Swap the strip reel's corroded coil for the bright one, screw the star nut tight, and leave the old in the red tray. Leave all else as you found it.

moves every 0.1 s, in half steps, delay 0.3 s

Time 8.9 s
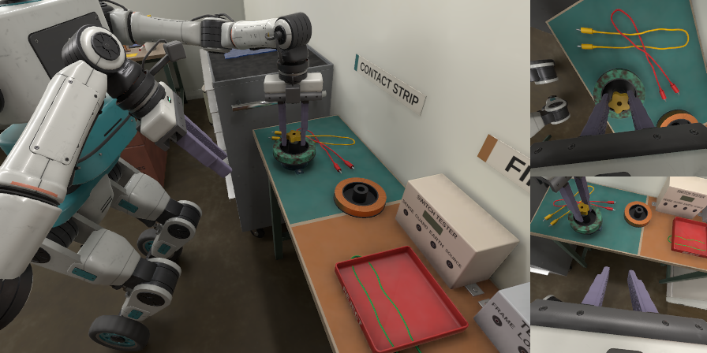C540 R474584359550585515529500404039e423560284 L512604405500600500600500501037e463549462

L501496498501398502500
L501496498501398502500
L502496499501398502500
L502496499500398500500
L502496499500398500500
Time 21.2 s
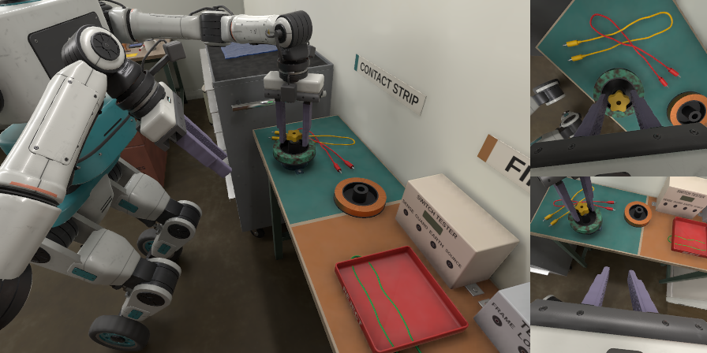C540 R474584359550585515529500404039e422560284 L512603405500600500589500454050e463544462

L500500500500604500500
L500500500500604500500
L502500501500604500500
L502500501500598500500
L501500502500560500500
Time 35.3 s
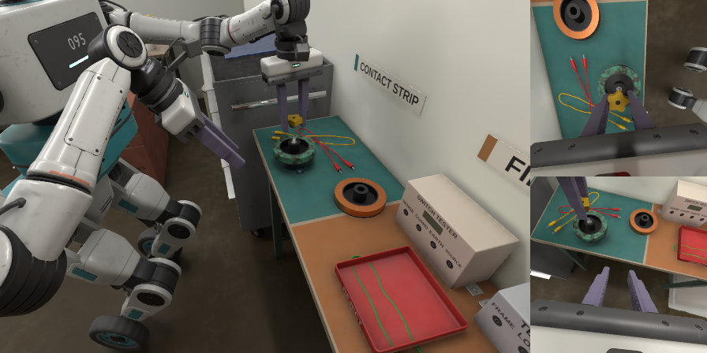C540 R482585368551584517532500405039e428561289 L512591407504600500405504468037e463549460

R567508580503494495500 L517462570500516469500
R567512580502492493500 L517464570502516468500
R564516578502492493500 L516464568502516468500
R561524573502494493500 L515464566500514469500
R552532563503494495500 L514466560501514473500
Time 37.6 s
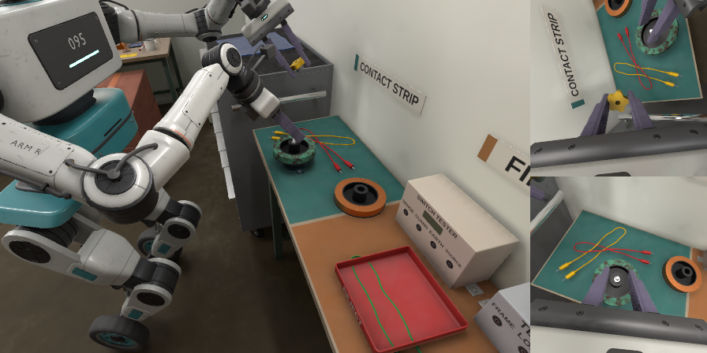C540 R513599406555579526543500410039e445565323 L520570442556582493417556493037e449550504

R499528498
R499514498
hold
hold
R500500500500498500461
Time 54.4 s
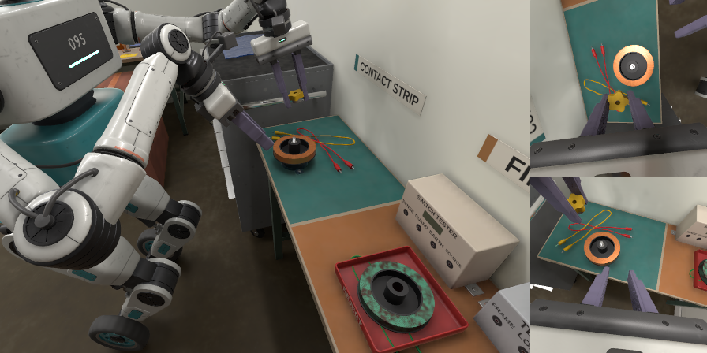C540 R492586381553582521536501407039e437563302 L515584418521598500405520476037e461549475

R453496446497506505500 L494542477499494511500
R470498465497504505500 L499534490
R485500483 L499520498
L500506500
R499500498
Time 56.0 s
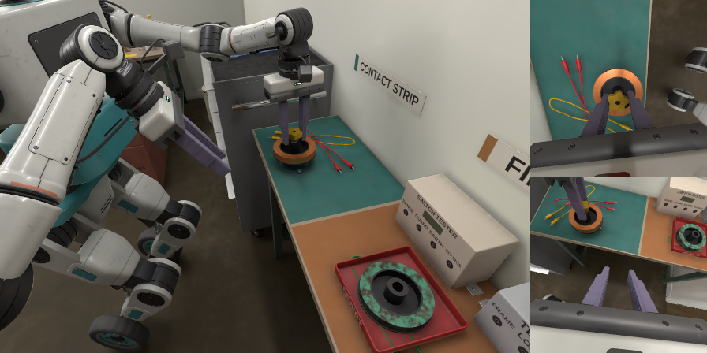C540 R474584359550585515530500405039e423560284 L512602405500600501406500466037e462553458

L500504500498544501500
L502504501498590501500
L502504501498606501500
L502504499498606501500
L502504499498606501500
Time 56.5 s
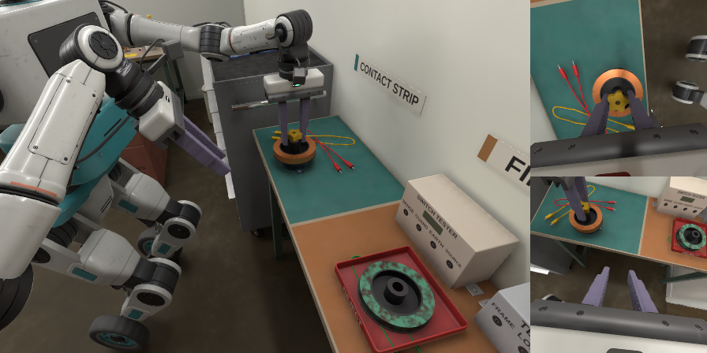C540 R474584359550585515530500405039e423560284 L512603405500600501401500489037e462552458

L502504499498606501500
L502504499499606502500
L502504499499606502500e500498500
L502504499499606502500
L501504498499606502500
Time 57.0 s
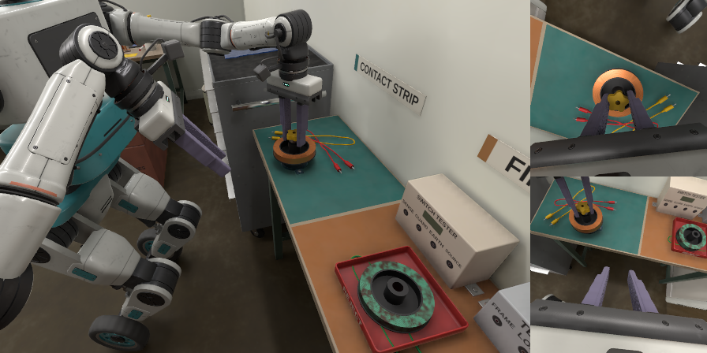C540 R474584359550585515530500405039e423560284 L512603405501600501437500578037e463549460

L499504498501606502500
L499504498501608502500
L499504498501608502500
L499504498501606502500
L499504498501606502500
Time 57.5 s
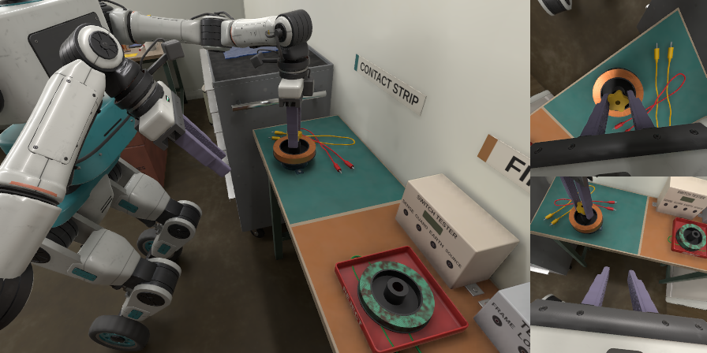C540 R474584359550585515530500405039e423560284 L512603405501600500532500595037e463547461

L499504498501606502500
L498504499502606501500
L498504499502608499500
L498504501502608499500
L498504501502606499500
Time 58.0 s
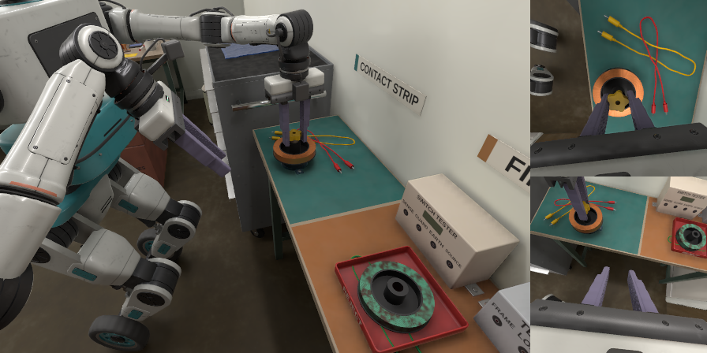C540 R474584359550585515530500405039e423560284 L512603405500600499597500523037e463545462

L498504501502606499500
L498504501502606499500
L498504501502606499500
L498504501502606499500e498504501
L499504502499608498500
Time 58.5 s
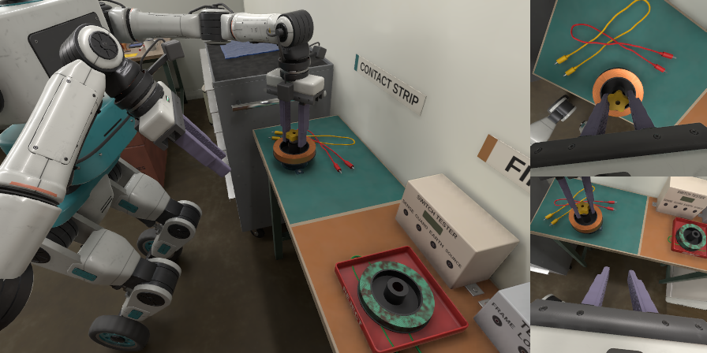C540 R474584359550585515530500405039e423560284 L512603405500600499564500423037e464543462

L499504502499608498500
L501504502499606498500
L501504502499598498500
L501504502499562498500
hold
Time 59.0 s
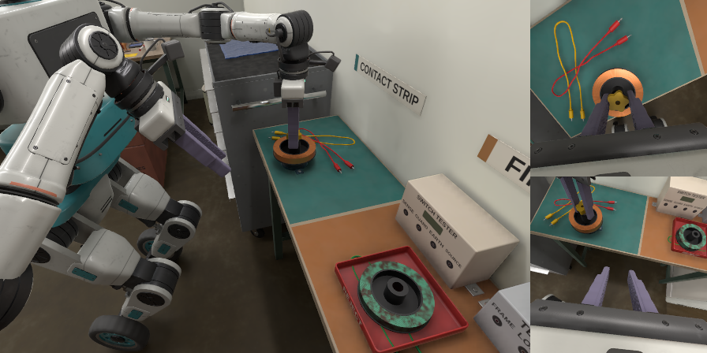C540 R474584359550585515530500405039e423560284 L512603405499600500478500402037e464542462

hold
hold
L500500500500500500500
hold
hold
hold
L500500500500500500513
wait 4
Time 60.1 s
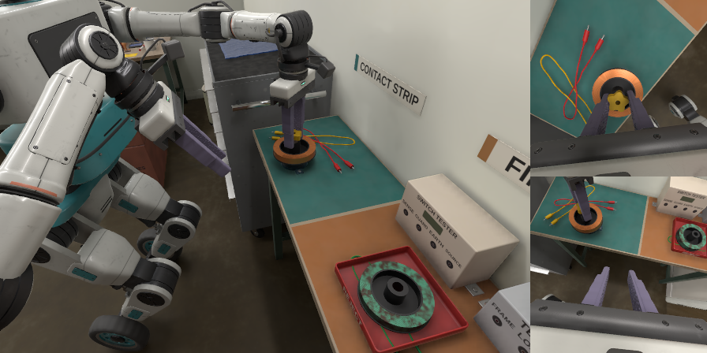C540 R474584359550585515530500405039e423560284 L512603405500600500444500417037e464541462

hold
L500500500500484500500
L502502501500442500500
L502502501500408500500
L500502500500398500500
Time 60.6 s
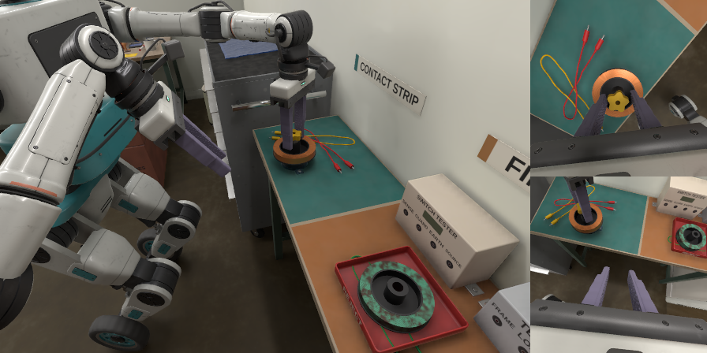C540 R474584359550585515530500405039e423560284 L512603405500600500445500416050e464541462

L500500500500396500500
L500500500500394500500
L500500500500394500500
L500500500500396500500
L500500500500396500500
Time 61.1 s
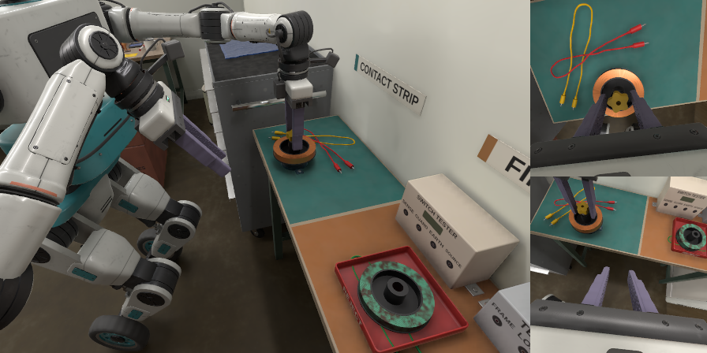C540 R474584359550585515530500405039e423560284 L512603405500600500530500405050e464542462

L500500500500394500500
L500500500500394500500
L500500500500396500500e499510498
L500500500500396500500
L500500500500394500500
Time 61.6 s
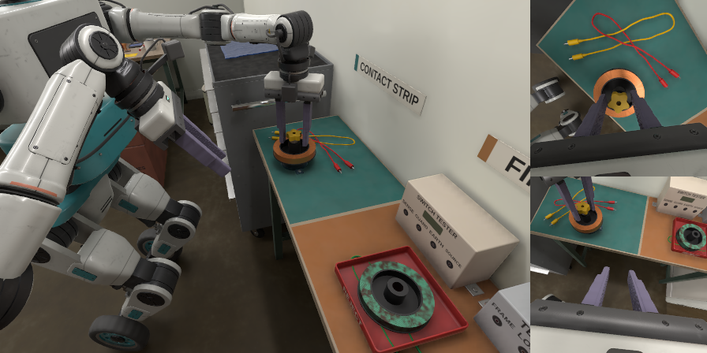C540 R474584359550585515530500405039e423560284 L512603405500600500597500475050e463543462

L500500500502394499500
L500500500500396500500
L500500500500396500500
L500502500500394500500e500510494
L500502500500394500500
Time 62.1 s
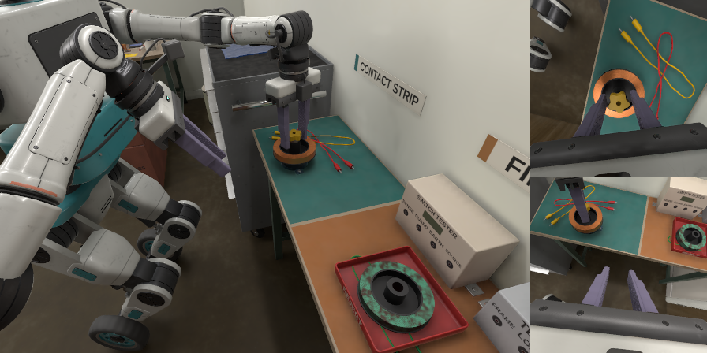C540 R474584359550585515530500405039e423560284 L512603405500600500573500569050e463545462

L500500500500396500500
L502498499500396500500
L500500500500394500500
L498502501500394500500e499514496
L500500500500396500500
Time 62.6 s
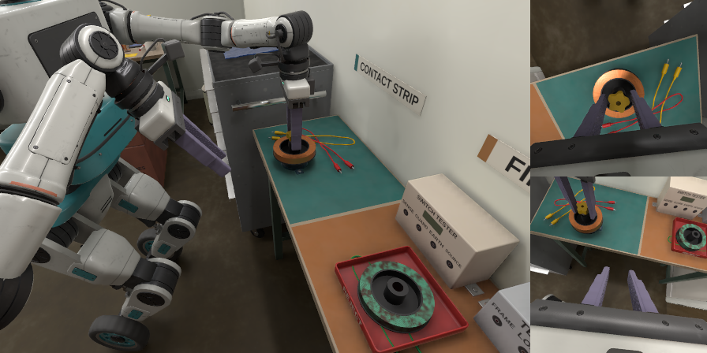C540 R474584359550585515530500405039e423560284 L512603405500600500481500598050e463548461

L500500500500396500500
L500500500501394502500
L500500500501394502500
L502500499502396499500
L502500501502412499500
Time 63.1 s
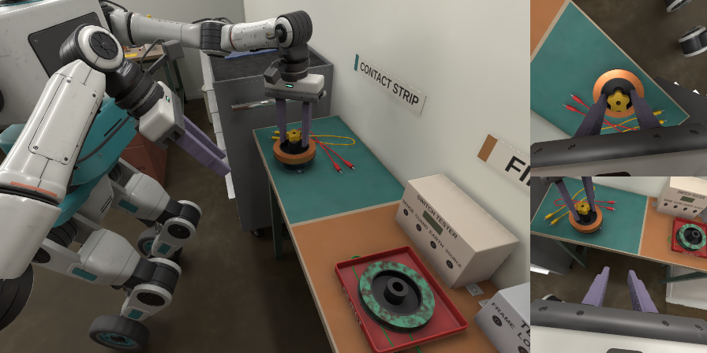C540 R474584359550585515530500405039e423560284 L512603405500600499407500536050e462550460

L501500502500452500500
hold
L500500500
L500500500500502500460
L500500500500502500460
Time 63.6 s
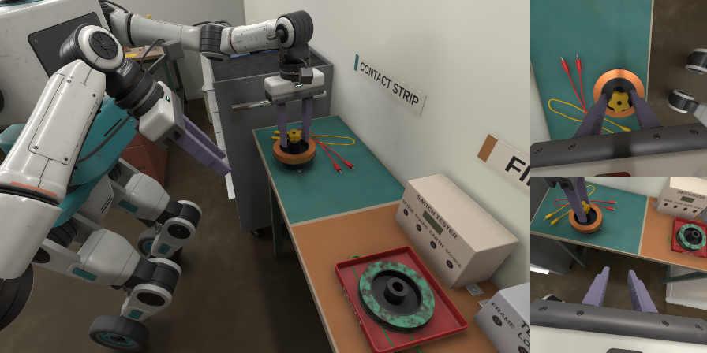C540 R474584359550585515530500405039e423560284 L512603405500600500406500465050e462552459

L500500500500500500460
hold
hold
L500500500500500500490
L500500500500518500490
L499500498500558500490
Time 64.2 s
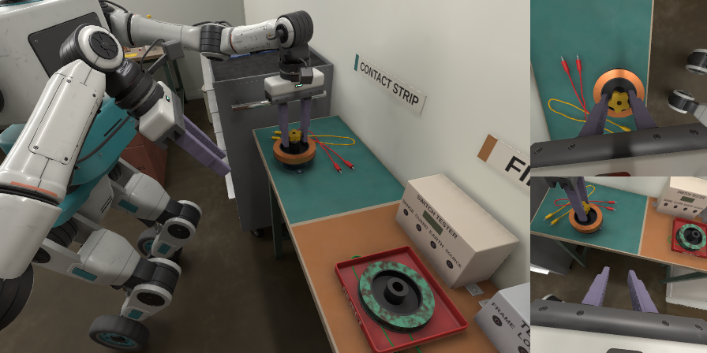C540 R474584359550585515530500405039e423560284 L512603405500600500406500465038e462552459

L499500498500592500500e500498500
L499500498500604500500
L499500498500604500500
L499500498500604500500
L499500498500606500500
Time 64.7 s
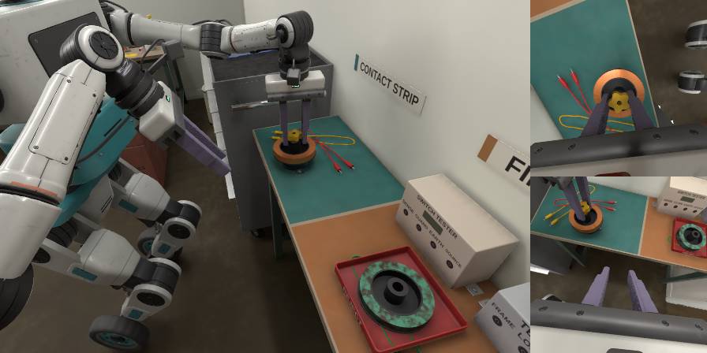C540 R474584359550585515530500405039e423560284 L512603405500600500401500515037e462551459

L498500499500606500500
L498500499500604500500
L498500499500604500500
L498500501500606500500
L498500501500606500500
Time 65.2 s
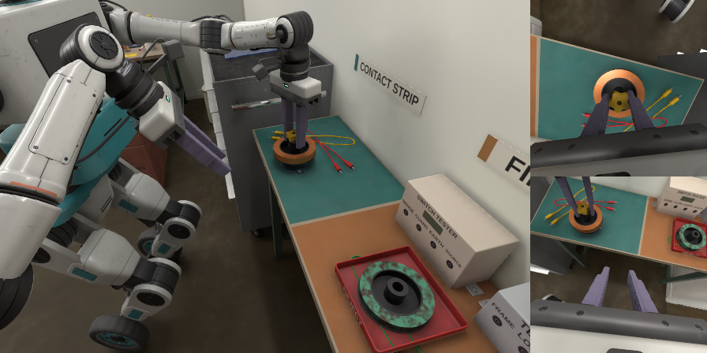C540 R474584359550585515530500405039e423560284 L512603405500600500451500587037e463549460

L498500501500604500500
L498500501500604500500
L498500501500606500500
L499500502500606500500
L499500502500604500500
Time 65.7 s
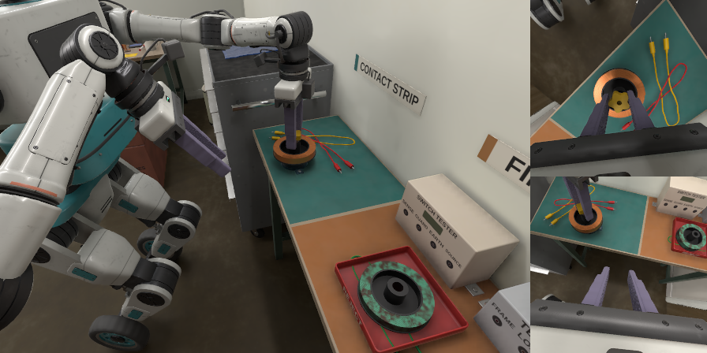C540 R474584359550585515530500405039e423560284 L512604405500600500547500588037e463546461

L499500502500604500500
L501500502500606500500
L501500502500606500500e500502500
L501500502500604500500
L501500502500604500500
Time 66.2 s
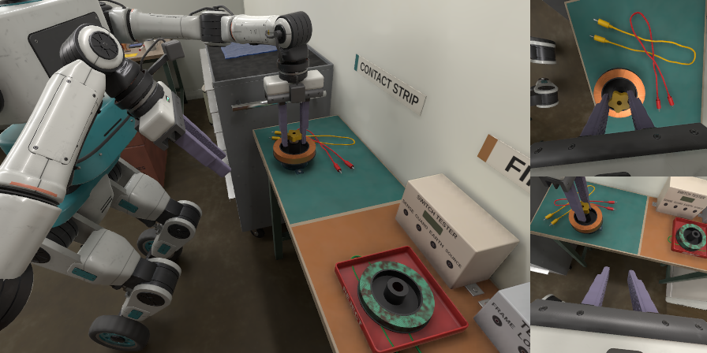C540 R474584359550585515530500405039e423560284 L512604405500600500600500507037e463544462

L501500502500606500500
L502500501500606500500
L502500501500604500500
L502500501500604500500
L502500499500606500500
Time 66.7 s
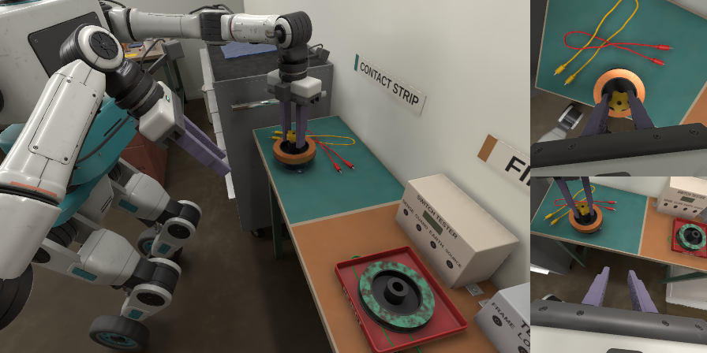C540 R474584359550585515530500405039e423560284 L512604405500600500558500419037e463543463

L502500499500606500500
L502500499500588500500
L502500499500546500500
L500500500500514500500
hold
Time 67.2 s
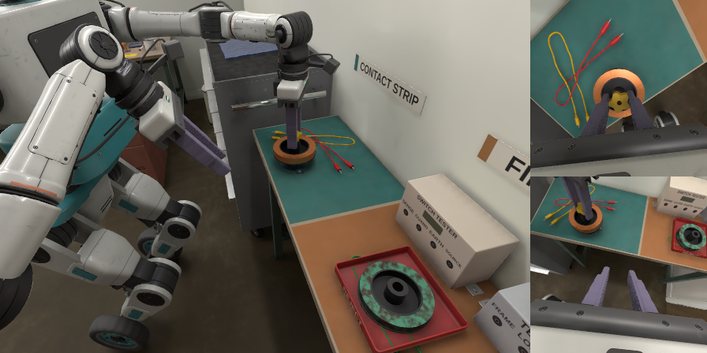C540 R474584359550585515530500405039e423560284 L512604405500600500462500407037e464541463

hold
L500500500500498500513
hold
hold
hold
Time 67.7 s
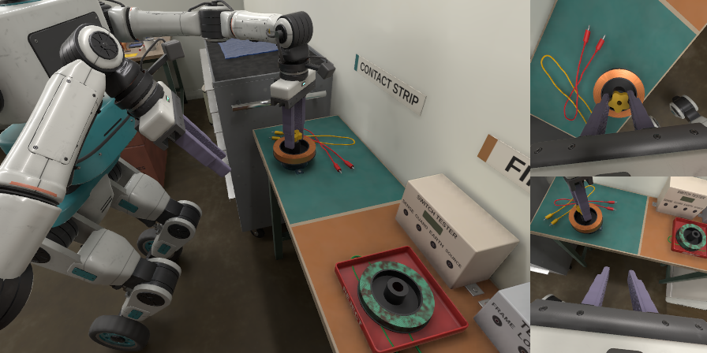C540 R474584359550585515530500405039e423560284 L512604405500600500444500417037e464541463

hold
hold
L500500500500484500500
L499500498500442500500
L499500498500408500500
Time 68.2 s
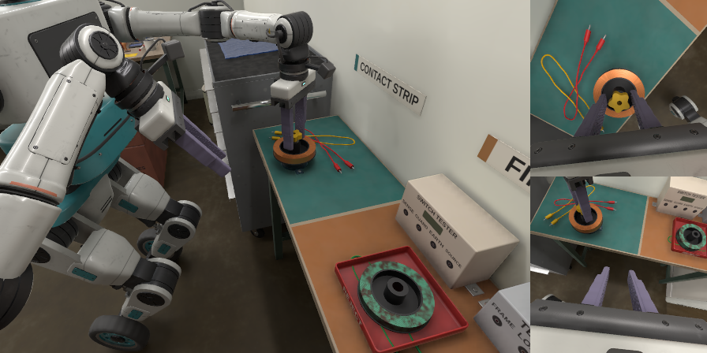C540 R474584359550585515530500405039e423560284 L512604405500600500444500417050e464541463

L499500498500398500500
L499500498500396500500
L500500500500396500500
L498500501500396500500e499512498
L498500501500394500500
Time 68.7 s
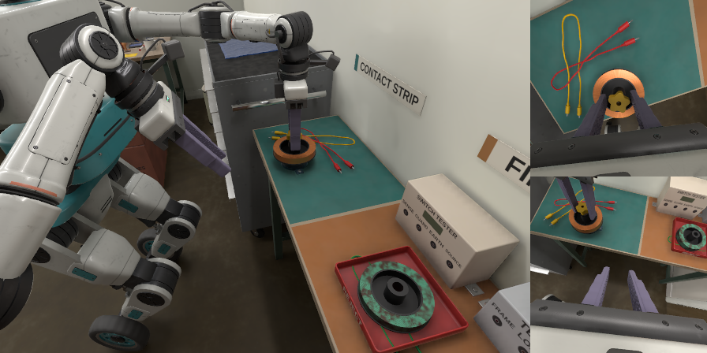C540 R474584359550585515530500405039e423560284 L512604405500600500511500401050e464542462

L500500500500394500500
L502500499500396500500
L500500500500396500500
L500500500500394500500
L500500500500394500500
